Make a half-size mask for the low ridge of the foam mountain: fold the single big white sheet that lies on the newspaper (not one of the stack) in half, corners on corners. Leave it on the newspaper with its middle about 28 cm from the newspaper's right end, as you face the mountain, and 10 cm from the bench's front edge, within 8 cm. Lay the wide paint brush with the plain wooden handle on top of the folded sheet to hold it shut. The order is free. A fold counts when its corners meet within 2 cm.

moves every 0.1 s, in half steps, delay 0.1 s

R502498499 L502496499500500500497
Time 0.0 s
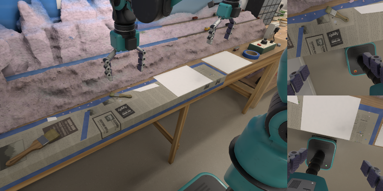C539 R590576450500600500583500556116e651474373 L487588389500600500583500556116e561478331

R504504505500494500500 L510500507502506499500
R507514512500486500500 L520508520506514499492
R510526524500476500500 L533518536508524499500
R513538534500466500496 L543524549513532499495
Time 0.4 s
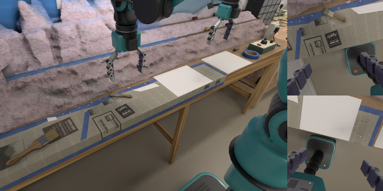C539 R591578452500600500578500562116e649474375 L489590391501600503586498551108e561478332

R513544540500460500500 L549528557514538498500
R515546544500458500495 L552530560516540497495
R517546543500458500500 L554530559516542497500
R517548543502458499500 L554530559516542497495
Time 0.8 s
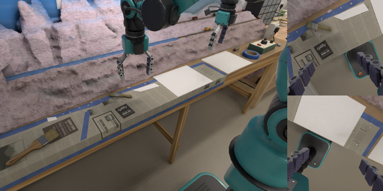C539 R593587460500600500561500579111e645476383 L498595402504599511596494529097e561479335

R516548541502458499500 L555530561516542497500
R514548542502458499497 L552530560516542497495
R514546542500458500500 L552530560515542495500
R514546542500458500500 L552530560515540495496
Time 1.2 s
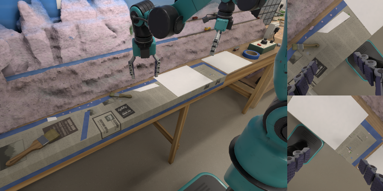C539 R595596467500600500538500592108e641479391 L507601413509598518600491502086e559481340

R514546542500458500500 L554530559515540495500
R514548542502458499497 L554530559516542497495
R514548542501458497500 L554530559518542496500
R514548542501458497500 L554530559518542496495
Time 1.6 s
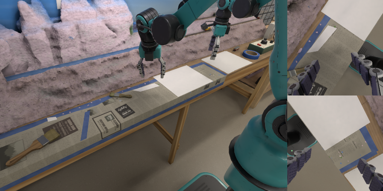C539 R598605475501600500513500599105e638484401 L516607423516596524597489476076e557484347

R514546542500458500500 L552530560516540497500
R515546544500458500497 L552530560516540497495
R517546543500458500500 L554530559516542497500
R514548542502458499500 L554530559515542495495
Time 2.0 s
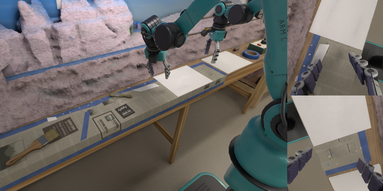C539 R600613483501600500487500599102e635489410 L526613434524593528588491452066e555489354

R513548540502458499500 L551532556515542495500
R512550538502458499500 L550536555516542497500
R511556530500458500500 L541546543516542497500
R508566518500458500500 L527558527516540497500
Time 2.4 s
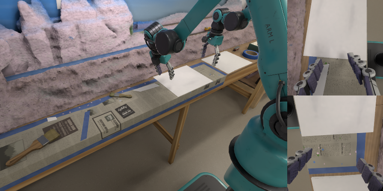C539 R602623490501600501462500593102e633496418 L534620444534590529572495431060e552496364

R504566509500462500500 L514562511514536496500
R501558502502470499500 L503556503512530497500
R499538498502480499500 L499538498508520499500
L501518497
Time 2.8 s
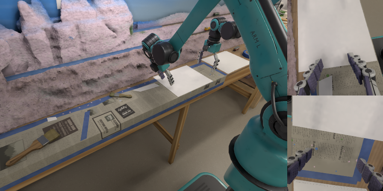C539 R602634491501600501445500583102e631502424 L536630446541587528558500418060e547504370

R501502497500496500500
hold
hold
hold
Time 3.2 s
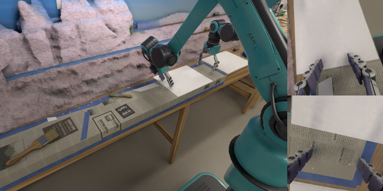C539 R603635491501600501443500582102e631503425 L536631446541587528557500418060e547505371

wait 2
R500494496 L500494496
hold
R500494496 L500494496
hold
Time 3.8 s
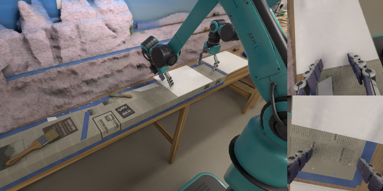C539 R603634491501600501443500582102e631503424 L536631445541587528557500418060e547505371

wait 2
R500500500 L500502500
R500504500 L500506500
R500508500 L500510500
R499510498 L500510500
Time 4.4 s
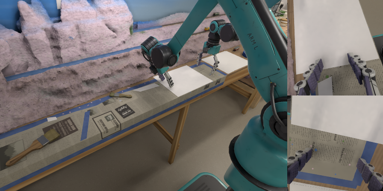C539 R602635491501600501443500582102e631503425 L536632446541587528557500418060e547506371

R501510497 L501510497
R501512497 L501510497
R501512497 L501512497
hold
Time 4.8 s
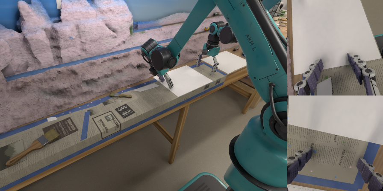C539 R602638491501600501443500582102e630505426 L536635446541587528557500418060e546507372

R499502498 L499504498
R499496498500500500497 L500498500
hold
hold
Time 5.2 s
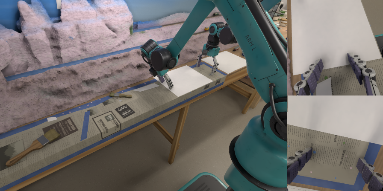C539 R602638491501600501443500582100e630505426 L536635446541587528557500418061e546508372

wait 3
R500500500
R500502500501500497500 L502500499502502499500
L515500509
L528500518
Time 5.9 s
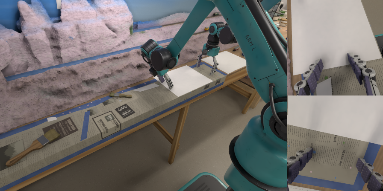C539 R602638491502600501443500582100e630505426 L536635446542586528556500417060e546508373

R502502499500500500500 L540500526
L543500529
L546500530
R499500498 L542500527
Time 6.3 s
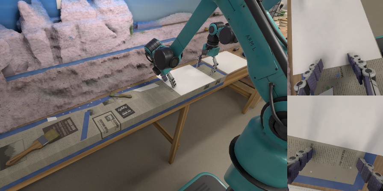C539 R602638491502600501443500582100e630505426 L542635450542586528556500417061e549508375

R496490495499500503500 L530500519
R490478491494500507500
R485462487488500516500
R483452486483500525500
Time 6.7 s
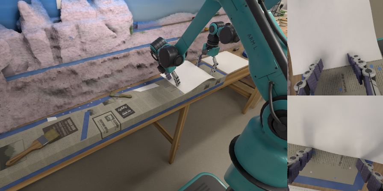C539 R601636491499600499443500582099e631503425 L547635453542586528556500417060e551508376

R485454487478500534500
R487462490475500537500
R490470493473500538500
R493474494473500538500
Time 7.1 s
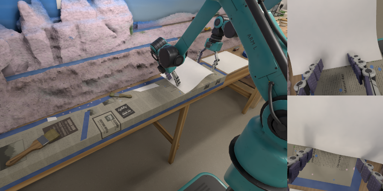C539 R599629489480597486443500582099e637502426 L547635453542586528556500417060e551508376

R493478494474500540500 L502500499
R492478492474500540500
R492478492474500540500
R492476492473500538500
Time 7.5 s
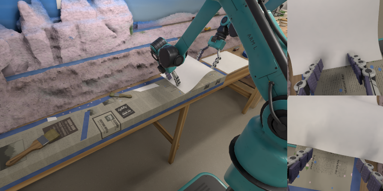C539 R597626488459586471443500582099e642507432 L547635453542586528556500417060e551508376

R486470489473500538500
R480458485476500535500
R466442473482500528500
R454428465488500518500 L501500497
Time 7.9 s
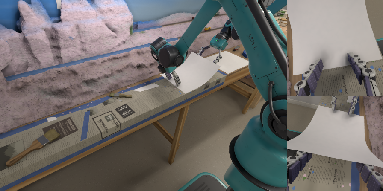C539 R595620486441570460443500582099e645511435 L547635453542586528556500417060e551508376

R441424456497500503500
R432430449505500491500
R423448444512500482500
R420470441515500480500
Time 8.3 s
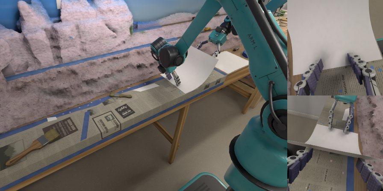C539 R585608479440569459443500582099e641501426 L547635453542586528556500417060e551508376

R421500443515500480500
R426526445514500481500
R435554452511500484500
R447572460508500488500
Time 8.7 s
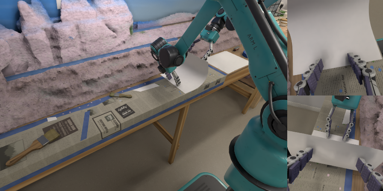C539 R571609470450579465443500582099e633497419 L547635453542586528556500417060e551508376

R464572472506500493500
R478558484
R490536491
hold
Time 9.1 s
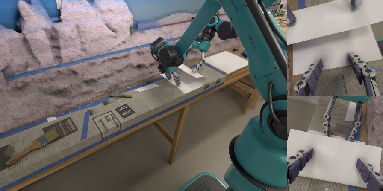C539 R564621465453582467443500582099e627502422 L547635453542586528556500417060e551508376

hold
hold
hold
R495506493
R488516488
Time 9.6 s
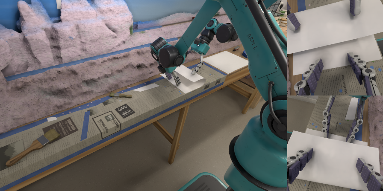C539 R564623465453582467443500582099e627502422 L547635453542586528556500417060e551508376

R482528484
R480534485
R480538485
R479538483
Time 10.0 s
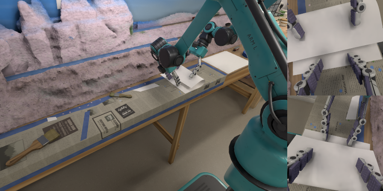C539 R561628463453582467443500582099e624506424 L547635453542586528556500417060e551508376

R476534480
R473530479
R477526482
R484524488
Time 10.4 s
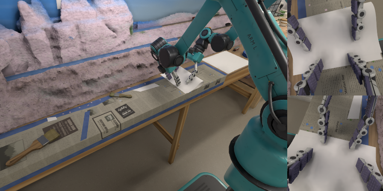C539 R557635460453582467443500582099e620510425 L547635453542586528556500417060e551508376

R492516492
hold
hold
hold
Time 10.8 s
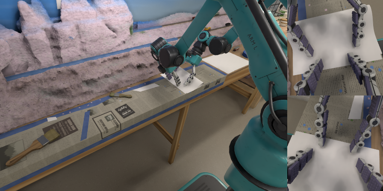C539 R556637459453582468443500582101e619511426 L547635453542586528556500417060e551508376

L501492497
L502486499
L514486507
R498504496 L524490516
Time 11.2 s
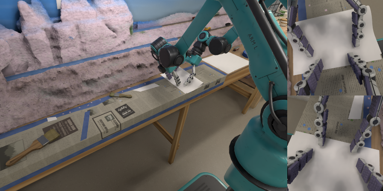C539 R555637459453582467443500582101e619511426 L547634453542586528556500417060e552507376

L524502516
R499502498 L515508509
R505486502501500497500 L505508502
R516470511504500494500 L502504499
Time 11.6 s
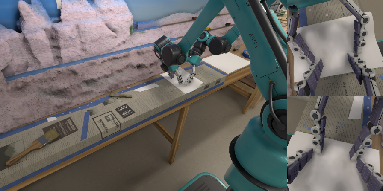C539 R555636459453582467443500582100e619511425 L551634456542586528556500417060e553508377

R534456522508500492500
R551452532509500490500
R561456541510500487500
R564464542510500487500
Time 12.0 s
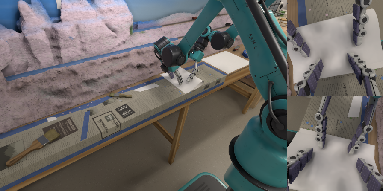C539 R562630463458586471443500582099e624504422 L551634456542586529556500417060e553508377

R561484541510500487500
R555506537510500487500
R533534520
R508554503
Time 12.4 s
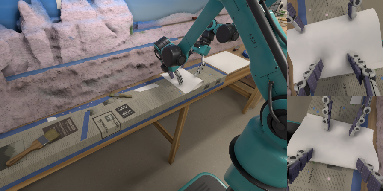C539 R572628470464590475443500582099e627503423 L551634456542586529556500417060e553508377

R492554492
R486542489
R490522491
hold
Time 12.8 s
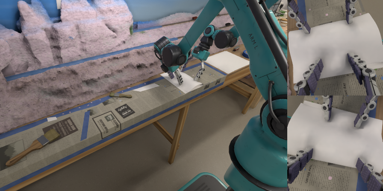C539 R571637470465591476443500582101e625508426 L551634456542586528556500417060e553508377

R496506495
hold
hold
L493476494498498501500
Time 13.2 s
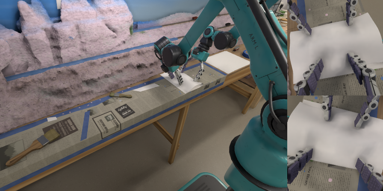C539 R571637470466591476443500582101e624508426 L551635456542586528556500417060e553508377

L484450488497498503500
L462428469494496507500
L439422450493494510500
L417436434491492510500
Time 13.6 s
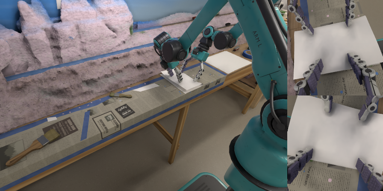C539 R571637470466591476443500582101e624508426 L547626453539588527557500418060e554500370

L403458422491492508500
L394478418491492508500
L391490415492492508503
L391496415492494508500
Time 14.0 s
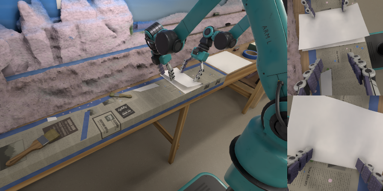C539 R571637470466591476443500582101e624508426 L530619440533591524561499421060e550495362

L392498412492494508504
L392500412491494508500
L390500413491494510500
L390498413491494510500
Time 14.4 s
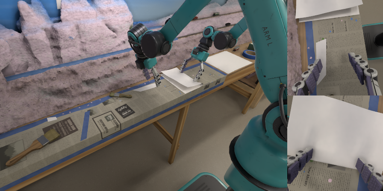C539 R571637470466591476443500582101e624508426 L511619425528594521564498423064e544495355

L391498415492494508503
L391498415492494508500
L391500415492494508500
L390500413491494510500
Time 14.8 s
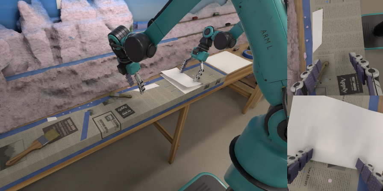C539 R571637470466591476443500582101e624508426 L492619410523596518567498426067e537495349

L392498414491494510500
L392498414491494510500
L391498415491494508503
L391498415492494508500
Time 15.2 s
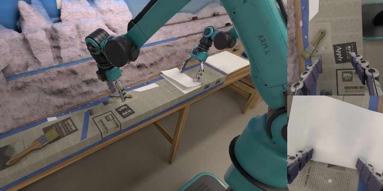C539 R571637470466591476443500582101e624508426 L472619396517597514570498428067e531498344

L391498415492494508504
L391498415493494510500
L392498414491494510500
L392498414491494510500
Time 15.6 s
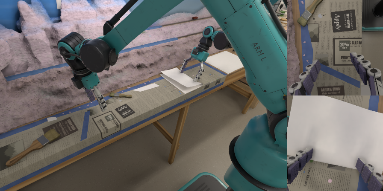C539 R571637470466591476443500582101e624508426 L453620381513599511572498431072e523502339

L393498416491494510503
L393498416491494510500
L393500416491494510500
L395512419491494510500
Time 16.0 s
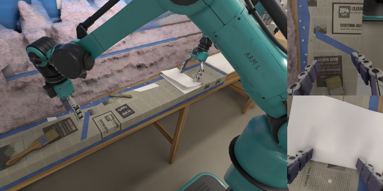C539 R571637470466591476443500582101e624508426 L434620366507600506575499434075e516509334

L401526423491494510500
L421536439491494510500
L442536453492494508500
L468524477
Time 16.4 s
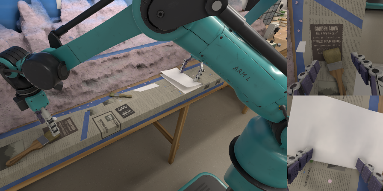C539 R571637469466591476443500582101e624508426 L417625353502600502577499437075e508519331

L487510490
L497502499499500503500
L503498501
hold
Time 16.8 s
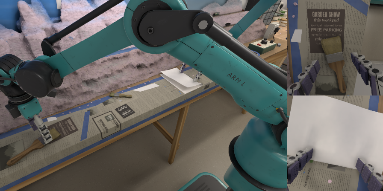C539 R571637469466591476443500582101e624508426 L414627351501600500578500438075e507521330

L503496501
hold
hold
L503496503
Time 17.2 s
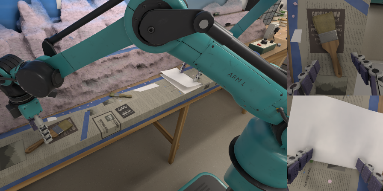C539 R571637469466591476443500582101e624508426 L414627351501600500578500437075e507521330

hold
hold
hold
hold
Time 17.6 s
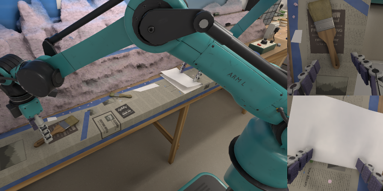C539 R571637469466591476443500582101e624508426 L414627351501600500578500437075e507521331

L515496520500498500500
L531494541501496502500
L547494567499494503500
L557492580498494501500
L553494575498494501500
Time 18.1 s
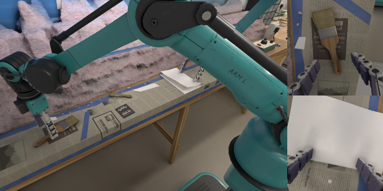C539 R571637469466591476443500582101e624508426 L419627359500600500579500439075e511517335

L542494560500494500500
L526496534
L514496516
hold
